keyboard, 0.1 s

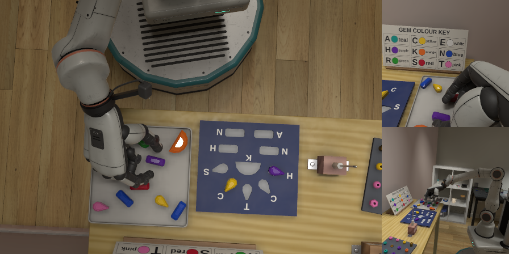R -88 961 -7, 49 86 -15, -29 0 -96, 22, tips 22 36 177, 22 98 178, 9 62 105, -14 57 94, -30 55 84. Base. Camera 1011, 0 100 7, 100 0 0

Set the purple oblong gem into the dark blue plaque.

> f4 x8 thumb 0 2 0 index 0 1 0
